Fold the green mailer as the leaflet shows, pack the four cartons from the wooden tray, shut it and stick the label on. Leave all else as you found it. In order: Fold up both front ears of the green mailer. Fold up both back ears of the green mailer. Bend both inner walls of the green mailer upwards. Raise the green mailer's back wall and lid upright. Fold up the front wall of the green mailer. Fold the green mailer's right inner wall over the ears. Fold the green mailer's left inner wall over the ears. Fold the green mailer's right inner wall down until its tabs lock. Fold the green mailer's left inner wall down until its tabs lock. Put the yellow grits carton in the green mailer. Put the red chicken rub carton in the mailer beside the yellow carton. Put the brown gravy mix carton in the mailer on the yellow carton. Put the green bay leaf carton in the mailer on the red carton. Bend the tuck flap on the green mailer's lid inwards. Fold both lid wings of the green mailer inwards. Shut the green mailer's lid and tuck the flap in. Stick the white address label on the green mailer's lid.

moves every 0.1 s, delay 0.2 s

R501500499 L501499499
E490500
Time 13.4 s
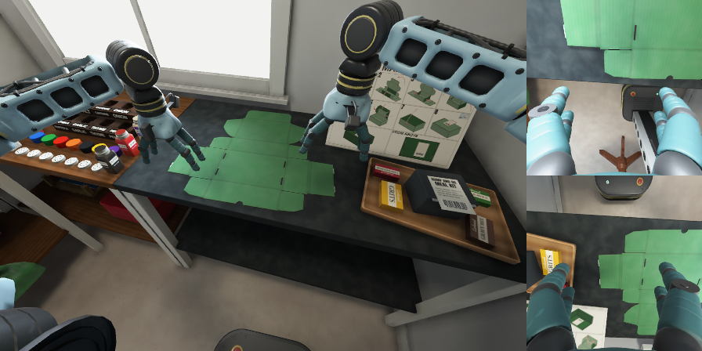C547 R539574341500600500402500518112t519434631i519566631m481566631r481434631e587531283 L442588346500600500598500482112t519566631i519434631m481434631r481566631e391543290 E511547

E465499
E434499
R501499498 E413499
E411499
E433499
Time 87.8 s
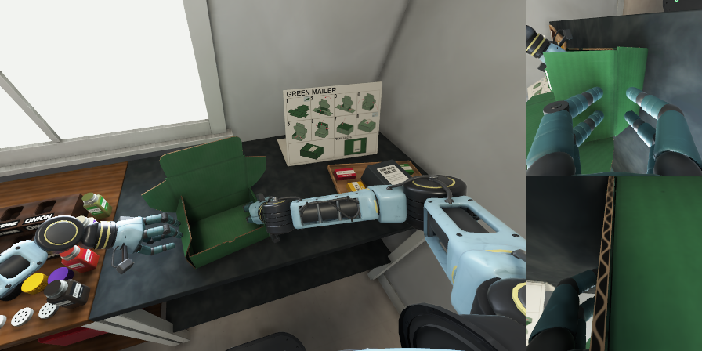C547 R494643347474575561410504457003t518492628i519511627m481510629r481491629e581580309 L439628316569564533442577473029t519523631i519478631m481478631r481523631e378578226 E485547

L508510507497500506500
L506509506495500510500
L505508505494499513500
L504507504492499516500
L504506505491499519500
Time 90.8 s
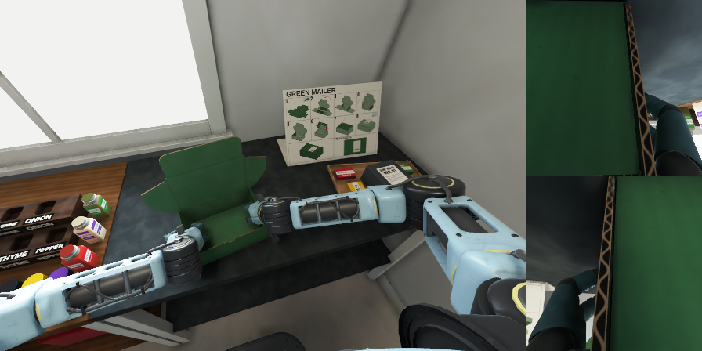C547 R493643347474575561410504457003t518492628i519511627m481510629r481491629e580580309 L442641322469573561410498457033t519523631i519474631m481478631r481523631e392587254 E485547

Li500508499
Lt500495500i500503499m500504500r500495500
Li500501500
Lt500495500i500501500m500504500r500495500
Lt500495500i500501500m500504500r500495500
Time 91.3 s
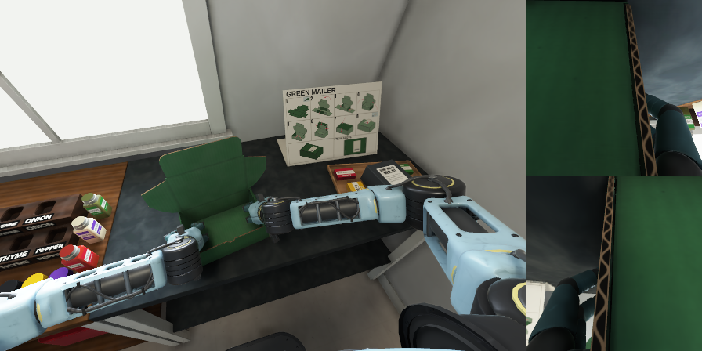C547 R493643347474575561410504457003t518492628i519511627m481510629r481491629e580580309 L442642322469572561410498457031t519522631i519475631m481478631r481522631e393587254 E485547

Lt500495500i500501500m500504500r500495500
Lt500495500m500499500r500495500
Lt500495500m500499500r500495500
Lt500499500m500501500r500499500
Lt500492496i500516496m500515495r500488495
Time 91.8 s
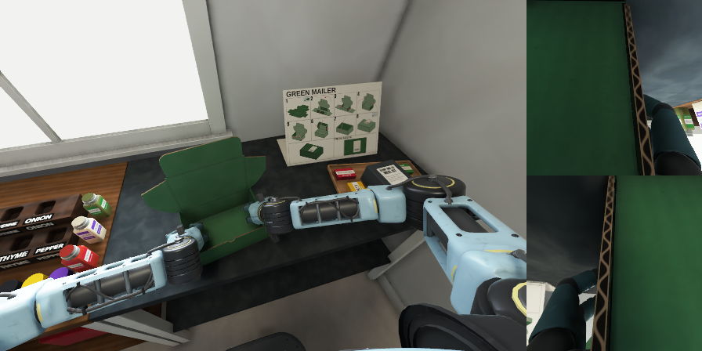C547 R493643347474575561410504457003t518492628i519511627m481510629r481491629e580580309 L442642322468572561410497457025t519513632i519472632m481481631r481514631e393587254 E485547

Lt500483491i500531488m500529486r500475486
Lt500475485i500541479m500539476r500465476
Li500536481m500536477
Lt500479488i500531484m500534479
Li500529485r500469479
hold
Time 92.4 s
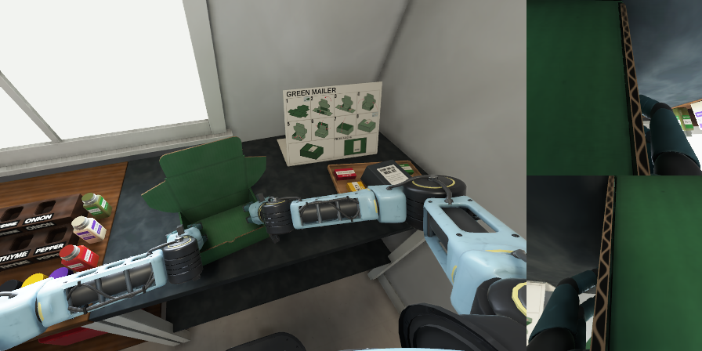C547 R494643347474575561410504457003t518492628i519511627m481510629r481491629e581580308 L441642322467573560410496456011t518509629i519482630m481487630r481510629e393587254 E485547

hold
L501503500
L501506500
L501509500
L501511500501501500500
L501512500499501503500i500529483
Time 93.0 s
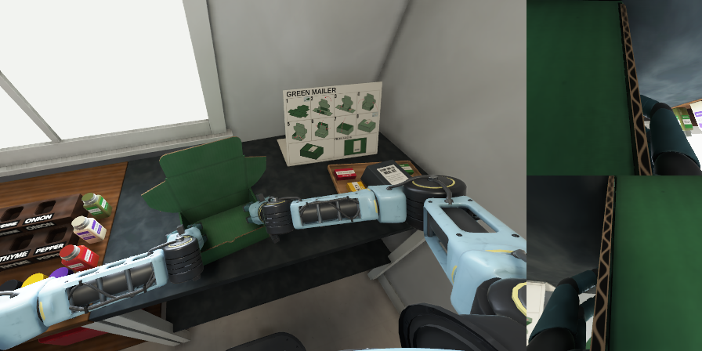C547 R494643347474575561410504457003t518492628i519511627m481510629r481491629e581580308 L441642322467573560410496456010t518509629i519483630m481487630r481510629e393588255 E485547

L501512500498502506500
L502511500497502509500
L502511500496502510500
L502511500496502511500
L503510500496502511500
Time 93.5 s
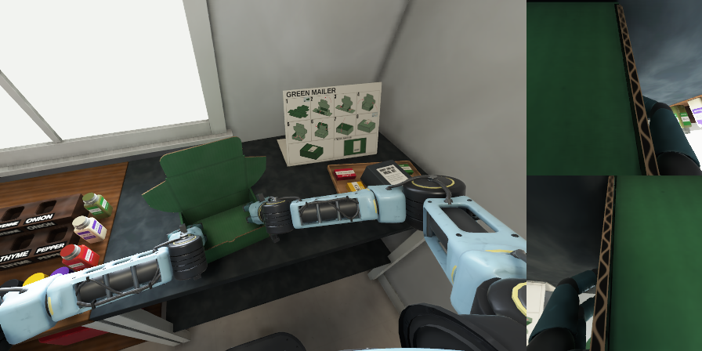C546 R494643348474575561410504457003t518492628i519511627m481510629r481491629e580580309 L441643323463573557411489456005t518507628i519486629m481489629r481509629e395588257 E485547

L503510500497501508500
Le507501506
hold
Li500525485m500527481r500467479
hold
